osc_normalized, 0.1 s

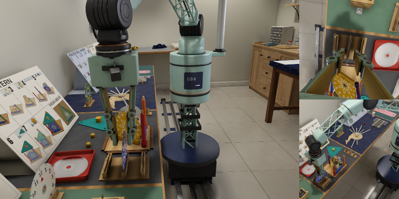R 979 -372 117, 0 0 -100, 0 -100 0, 30. Camera 1536 -278 429, -94 -2 -34, 0 100 -4

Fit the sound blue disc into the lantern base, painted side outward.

[0.000, 0.001, 0.000, 0.000, 0.000, 0.000, 1.00]
